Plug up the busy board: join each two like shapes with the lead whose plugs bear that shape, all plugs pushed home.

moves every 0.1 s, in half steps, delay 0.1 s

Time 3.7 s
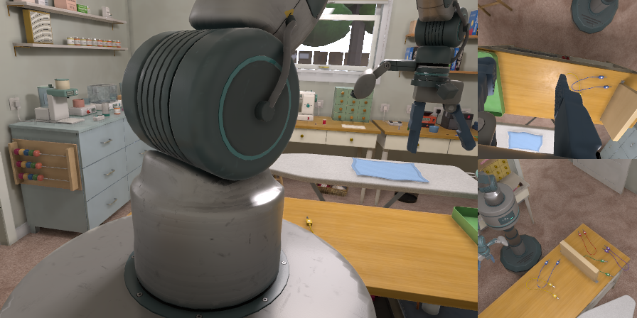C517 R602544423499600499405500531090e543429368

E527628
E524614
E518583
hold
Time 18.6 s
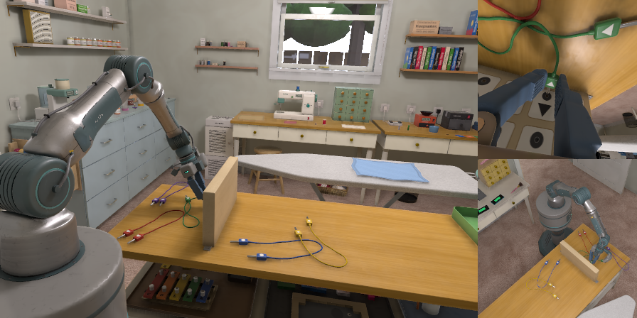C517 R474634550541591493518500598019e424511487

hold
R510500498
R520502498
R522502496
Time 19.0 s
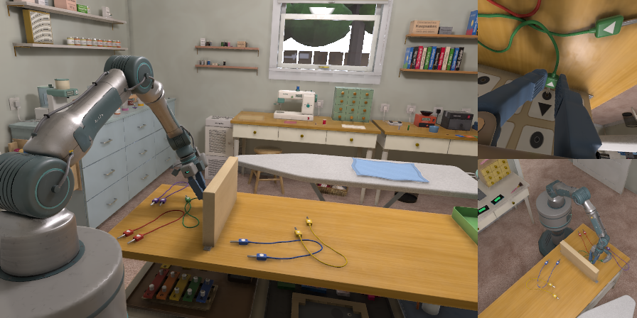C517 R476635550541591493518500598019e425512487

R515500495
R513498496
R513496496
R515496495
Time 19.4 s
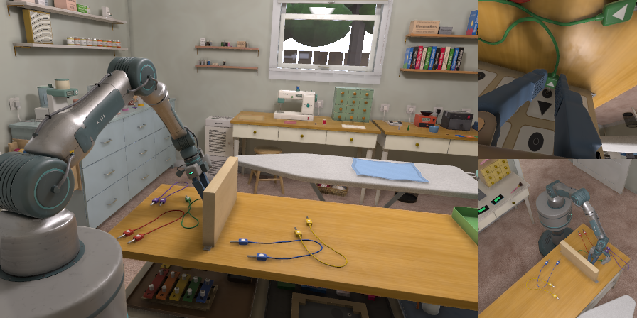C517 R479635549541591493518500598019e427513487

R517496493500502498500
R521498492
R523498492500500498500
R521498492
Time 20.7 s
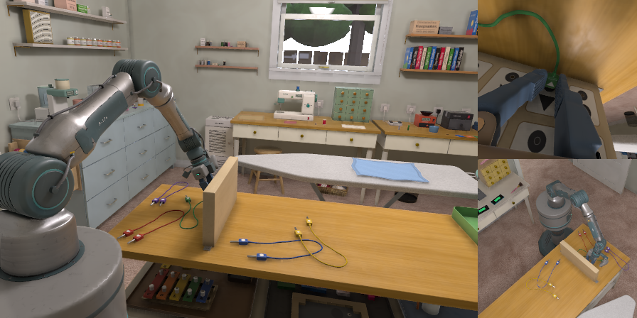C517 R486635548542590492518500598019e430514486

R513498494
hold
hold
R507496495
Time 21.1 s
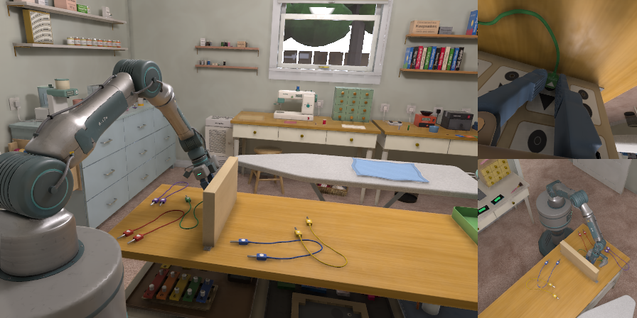C517 R486635548542591492518500598019e430514486

R502496498500500500500
R497496496
R493496497
hold
hold
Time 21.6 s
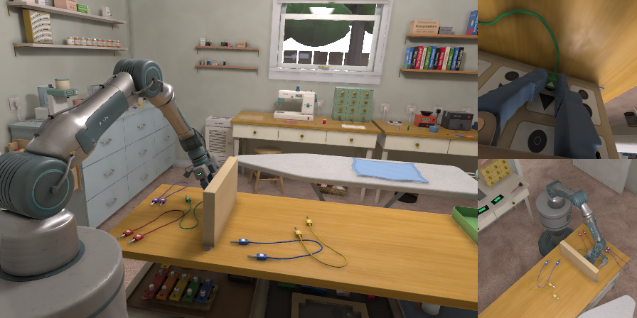C517 R486635548542591493518500598019e430513486

R495496497500502500510
R495496497500502500509
hold
hold
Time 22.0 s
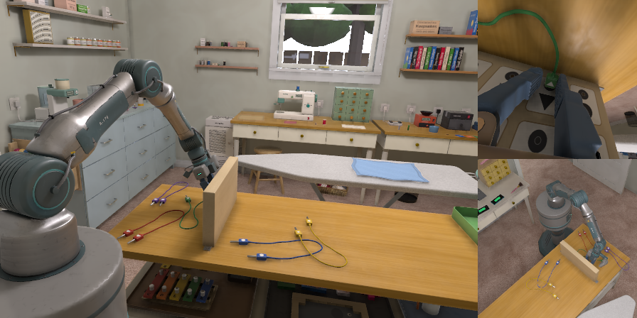C517 R486635548542591492519500598028e430513486

R494494499
R492490501
R484480503498498500500
R478466504496494503500
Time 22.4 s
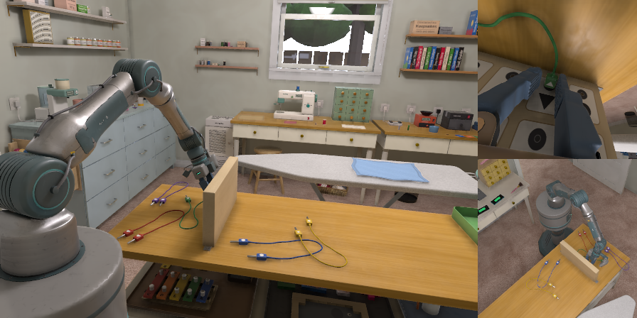C517 R484634549542591492518500598028e429513486

R464454505491486506500
R450446506482476511500
R439448510474466515500
R432458510469458520500
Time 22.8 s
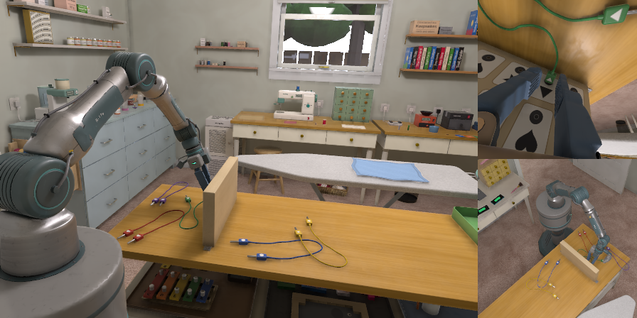C517 R475624551537592488502512599028e425509485

R430470510469456521500
R428476509471454525500
R430484511472454526500
R431488512473454527500
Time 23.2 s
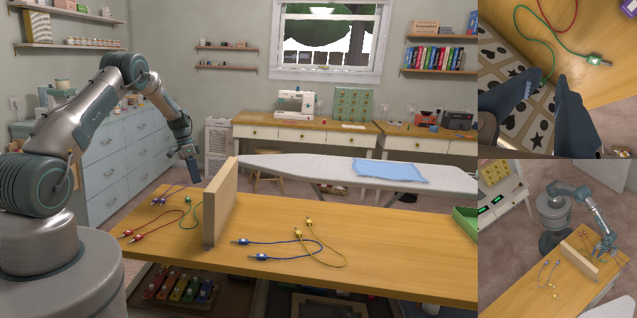C517 R462619553527594479468530590028e420510488

R431492510473454528500
R431494511473454529500
R431498508475452532500
R433500509479454531500
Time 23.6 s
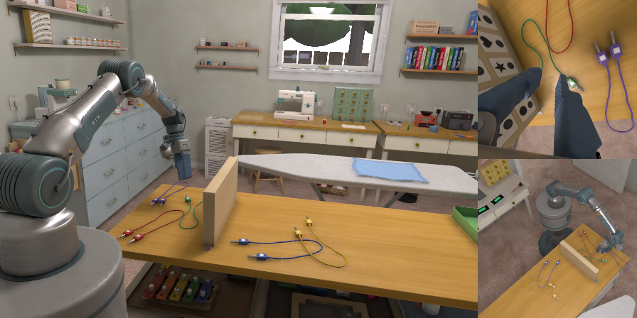C517 R448619556517593468435535568028e416517492

R434500510479454532500
R436504511479454533500
R438510508482454535500
R442516507484456537500
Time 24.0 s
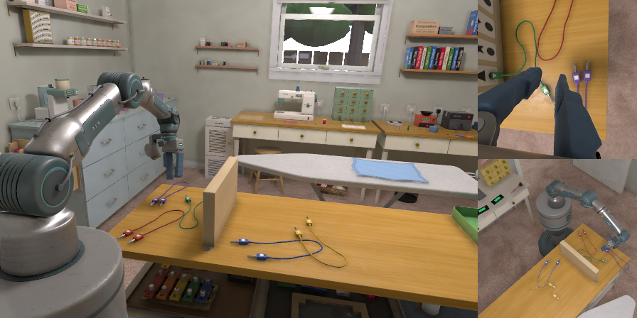C517 R435620559507591459411524538028e413526497

R448520505485460535500
R458528504488464533500
R470530503491472526500
R484530499494480518500
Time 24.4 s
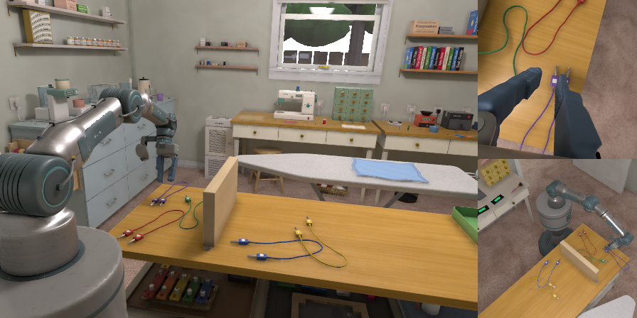C517 R426625560498588452401505512028e412539501

R492524497497488510500
R496516496
R498506496
hold
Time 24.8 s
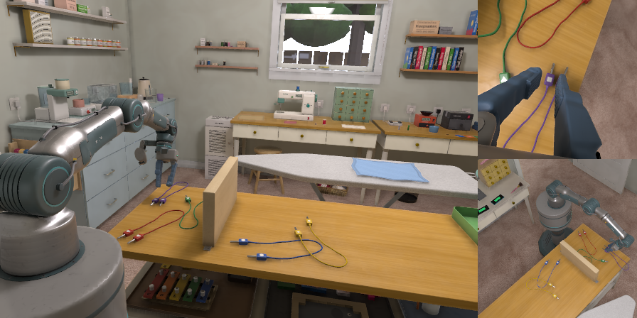C517 R425630560497587451400500506028e412544502

hold
hold
R498498476
R495500456498502500500
R494500444
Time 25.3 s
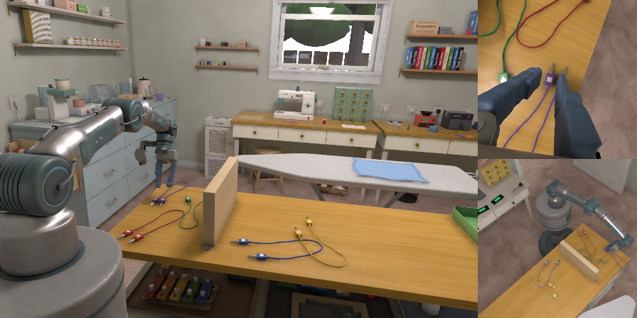C517 R425630558497587451400500507028e412538501

R494504448
R497512458
R498522468
R499536482
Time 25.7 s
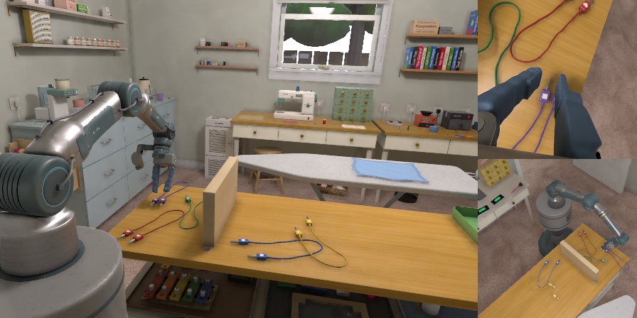C517 R425632549496587450400500507028e412529499

R497546492
R498544498
R498532500
R500518506
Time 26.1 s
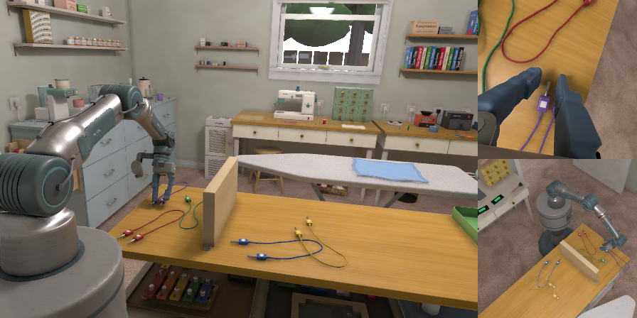C517 R424641548496586450400500508028e412535500

R501508516
R500502528
R501498538
R501498540
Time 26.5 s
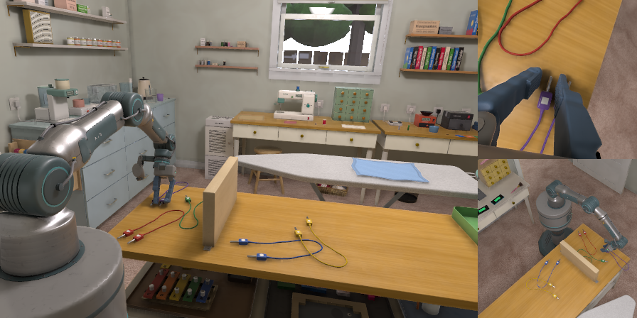C517 R425643552496586450400500508028e412543502

R503498538
R500498526
R501498516
R502500506
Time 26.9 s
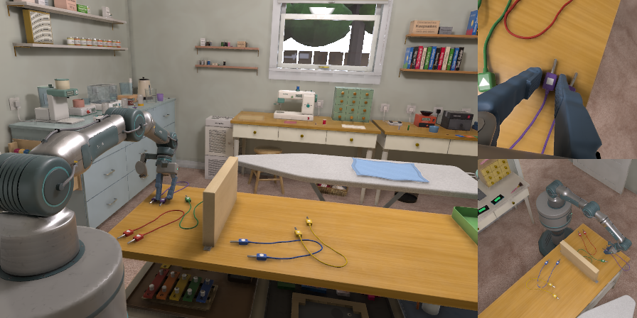C517 R425643559496586450400500508028e412554504

R506502500
hold
R502498494
hold
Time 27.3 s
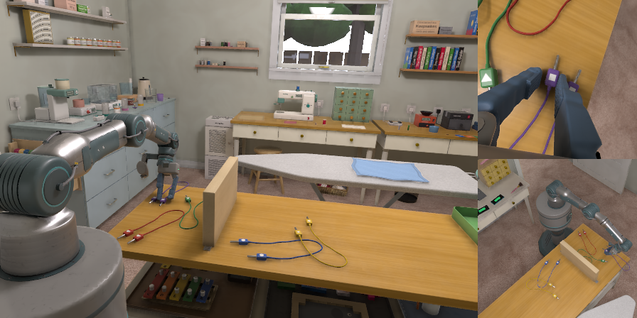C517 R426644560496586450400500508028e413556504

R500498496500500500472
R500498496
hold
hold
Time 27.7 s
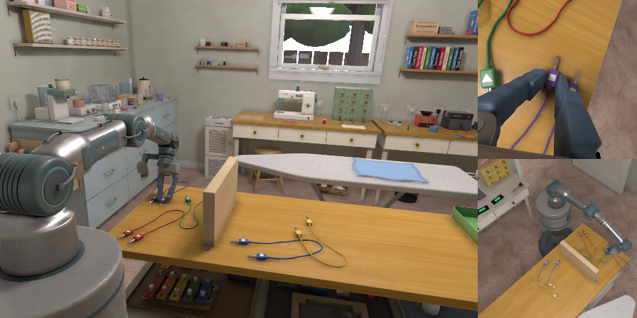C517 R426644560496586450400500508020e413556504

hold
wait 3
R500478494500498500500
R501454490500496500500
R505430482500486498500
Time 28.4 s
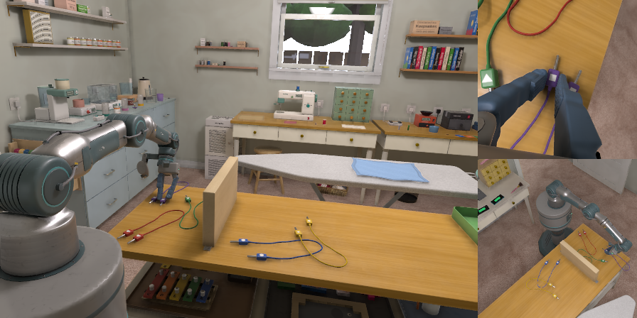C517 R427642560496586450400500507019e413552504

R510422467500474498500
R516430449500462500500
R523444434500458500500
R527464422500454500500
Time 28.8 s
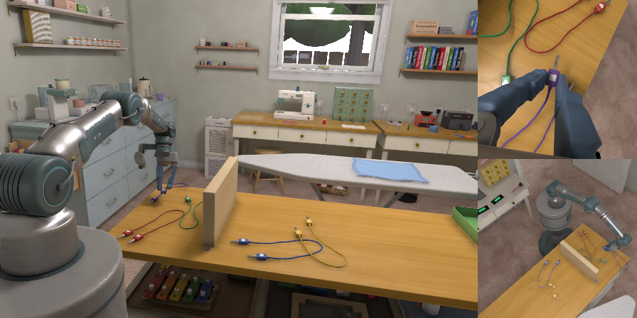C517 R429628553506586450401500487019e411528498

R531478414500452500500
R534490406500448500500
R540498399499446497500
R541504396499444497500
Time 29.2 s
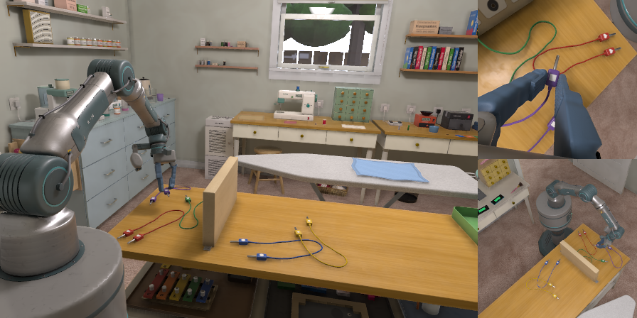C517 R436625535523587456411500454019e409507488

R543510391498444499500
R547514391500442500500
R550518392500442500500
R553520395499442499500
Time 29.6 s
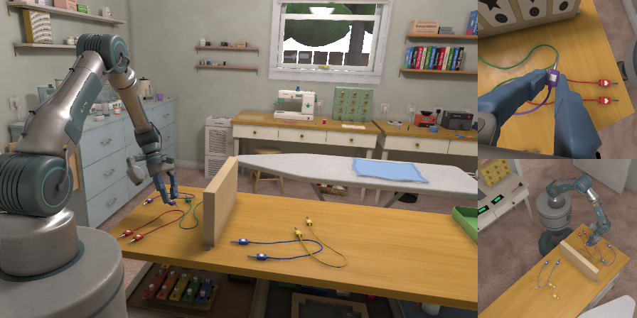C517 R446628514539587468437500423019e410493477

R556520401499444498500
R554520419499450498500
R551518439500460500500
R543514461500472500500
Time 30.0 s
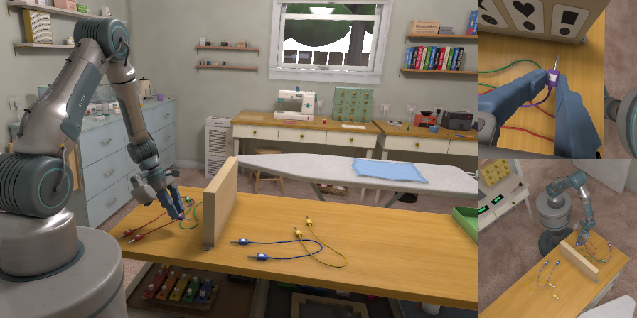C517 R457632496548586485469500405019e416488470

R535510477500484500500
R524504488
R513502495500498498500
hold
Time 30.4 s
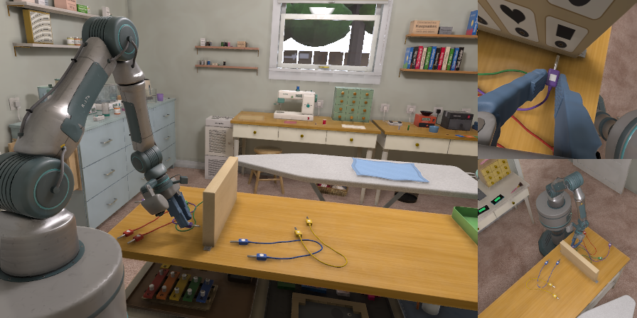C517 R463635492549587490479500402019e420488469

hold
R500496498
hold
hold
hold
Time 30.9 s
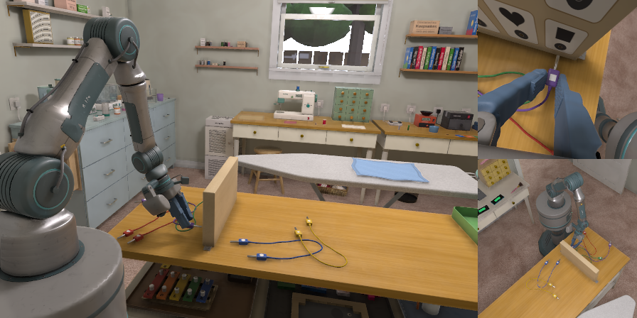C517 R464635492549586490480500402019e420489469

R505496497500500498500
R513496493
R517496492
R515496493
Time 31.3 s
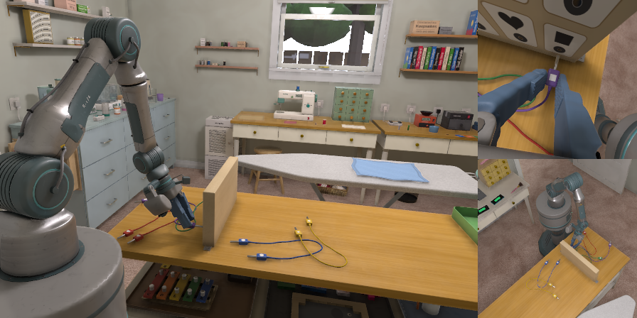C517 R466634491550586489480500402019e422489469

R513496495
R513498495
R517498494
R523498493
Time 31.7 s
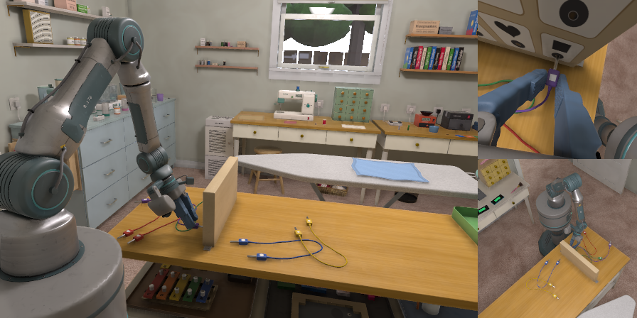C517 R469635491550586490480500402019e424489468

R527496491
R527496490499500496500
R525496491
R525496491
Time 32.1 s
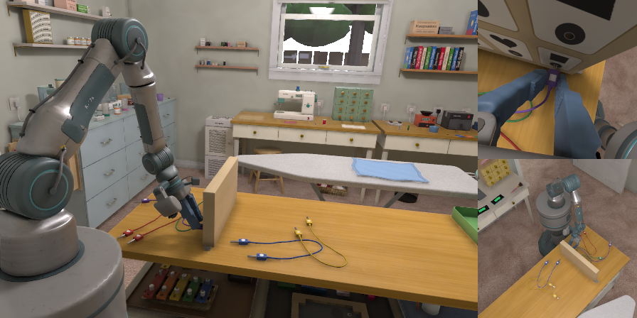C517 R473635490550586490481500402019e427489467

R521496492
R517498493
R515498493499502496500
hold
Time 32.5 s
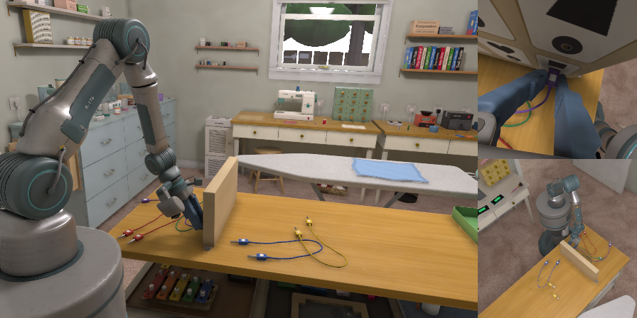C517 R475635490550586490481500402019e428489467

hold
R507496495
R501496496500502498500
R497496496
R493496497
hold
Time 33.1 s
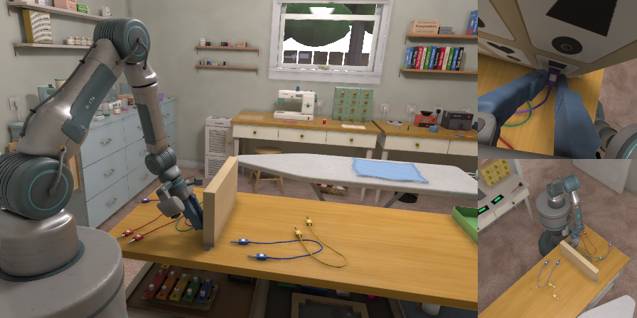C517 R475635490550586490480500402019e427489467

hold
hold
R495496497500500500510
R493496497500500500509
hold
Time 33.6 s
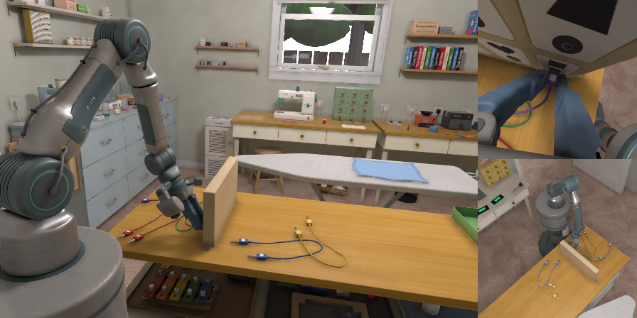C517 R475635490550586490480500402020e427489467

R495496497
R497496496
R495492495
R489482494500502500500
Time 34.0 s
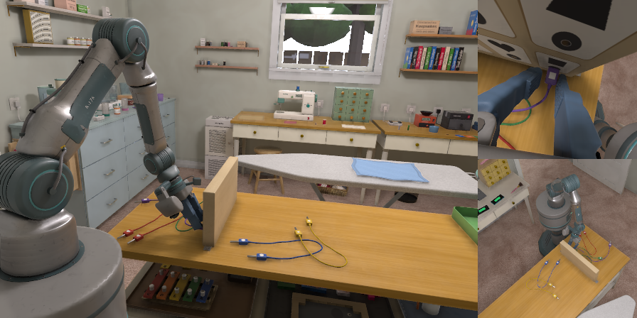C517 R474634490550586490480500402028e426489467

R479470498500506500500
R469456500500516498500
R459448501500530498500
R449448501500546498500
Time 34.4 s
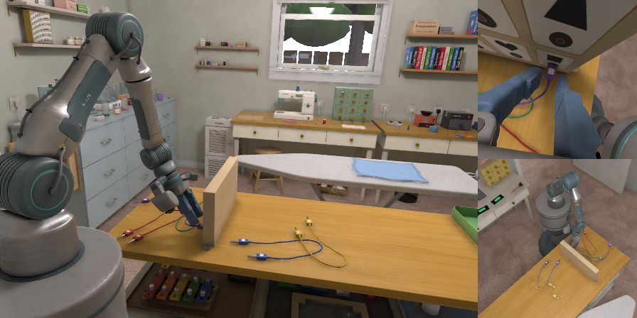C517 R469628490550586486473500404028e421484464

R441458498499556498500
R436468499499562498500
R436476496499562498500
R439482496498564501500
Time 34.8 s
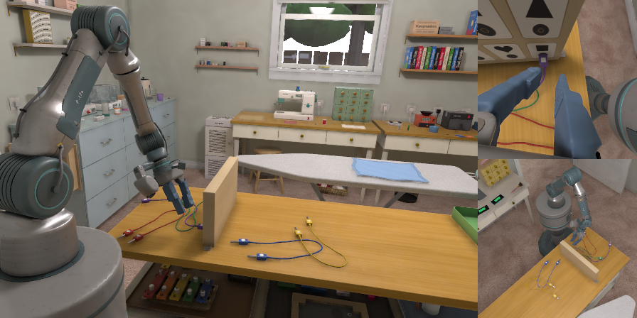C517 R458620490542585468438501421028e415483465

R439488495497564500500
R440492497497564500500
R439496495498562499500
R440498496498562499500
